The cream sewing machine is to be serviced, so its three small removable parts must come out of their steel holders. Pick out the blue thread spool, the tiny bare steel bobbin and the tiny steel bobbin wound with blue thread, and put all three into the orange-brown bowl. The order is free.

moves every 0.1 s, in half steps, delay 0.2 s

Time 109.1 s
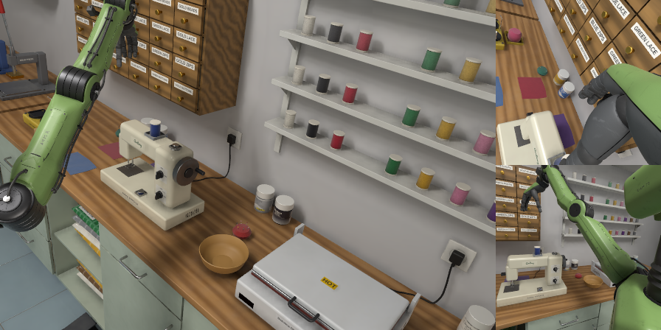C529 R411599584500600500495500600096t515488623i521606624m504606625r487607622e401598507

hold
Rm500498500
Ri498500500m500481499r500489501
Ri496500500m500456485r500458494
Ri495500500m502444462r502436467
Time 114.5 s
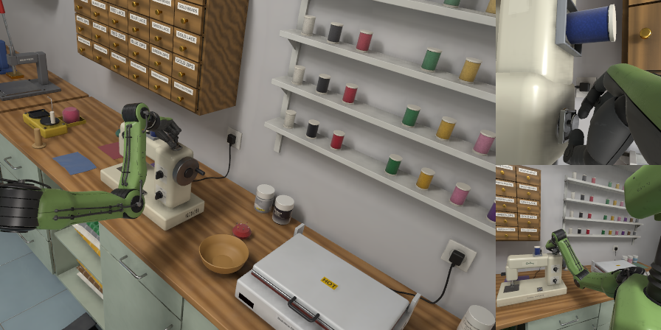C529 R460668576571571501498500600008t518530606i518562608m506543571r490540563e431689507

R500488500
R498492500t499504498m500500497r500501497
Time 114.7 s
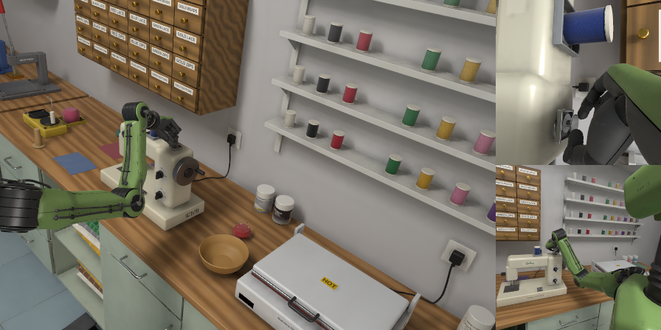C529 R460667576571571502498500600008t518530607i518562609m506544569r490540561e431688507

hold
hold
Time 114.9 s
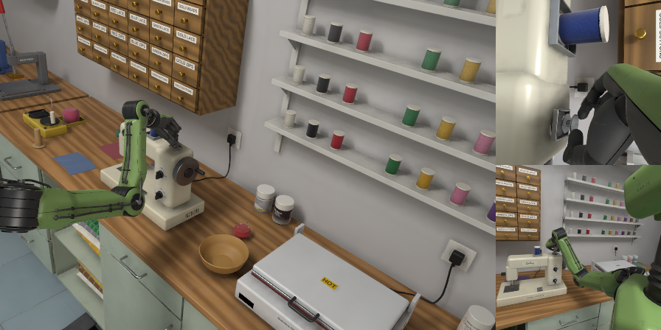C529 R460666576571571502498500600008t518530607i518562609m506544568r490540560e431687508

Rt500503498i501495497m500501498r500501499
R500494500
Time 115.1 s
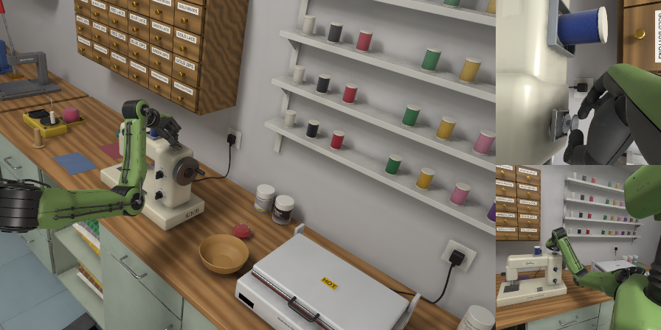C529 R460666576571571502498500600008t518530607i518562609m506544566r490541558e431687508

R500482500e500482500
R500466500e500466498
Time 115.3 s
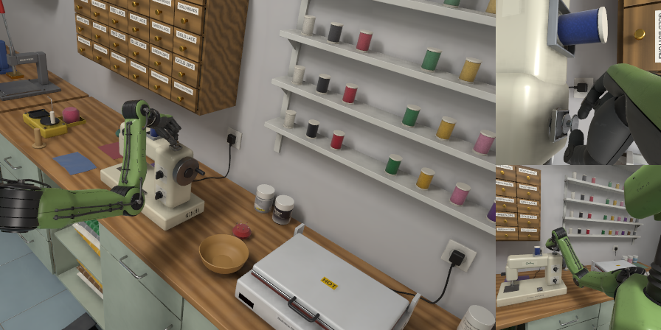C529 R460666576571571502498500600009t518530607i518562609m506544565r490542558e431687508

R498452498e500454500
R498446498e499450504
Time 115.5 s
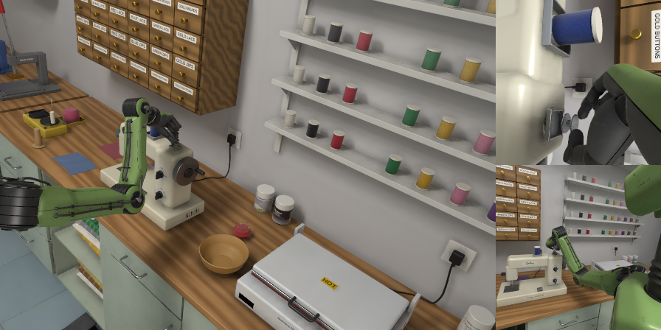C529 R460663576571571502498500600009t518530607i518562609m506545564r490542557e431685508

R498446500e499450504
R498452502e498452502
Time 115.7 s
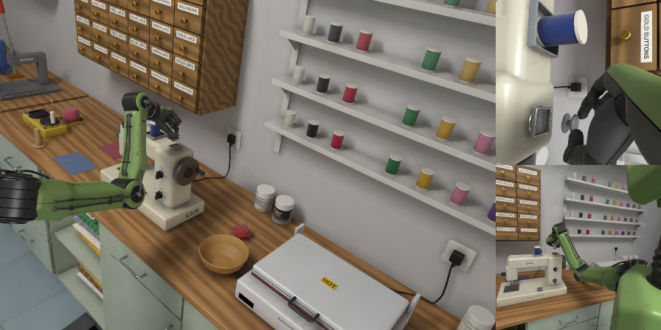C529 R460657576571571502498500600009t518530607i518562609m506545564r490542557e431680508

R500458502e500456500
R500466500e501464496
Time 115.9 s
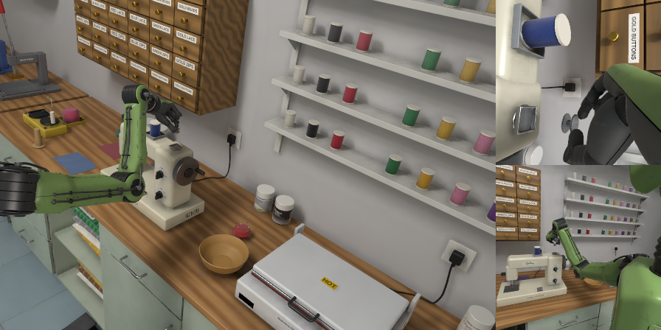C529 R460651576571571502498500600009t518530607i518562609m506545564r490542557e431674508

hold
R498496500
